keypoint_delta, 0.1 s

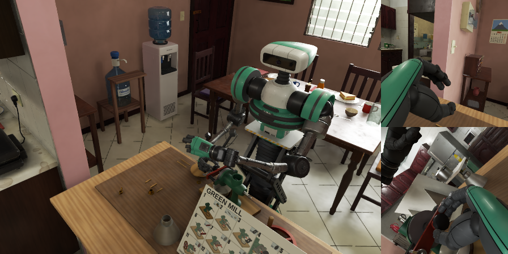R 152 885 1066, 59 -6 -80, -80 -13 -58, 31, tips 15 23 124, 24 70 125, 6 69 126, -10 40 66, -21 39 59. L 31 704 1017, -38 52 77, 85 52 7, 30, tips 15 -24 125, 23 -69 126, 6 -70 126, -10 -40 66, -21 -39 60. Base. Camera 1026, 2 52 85, 100 -4 0

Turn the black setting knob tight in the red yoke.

R501501500494494496505503504t500503500i500495500m500496500r500500500l500500499 L500500500496498500504503501t500500500i500500500m500500500l500500500 B500500500
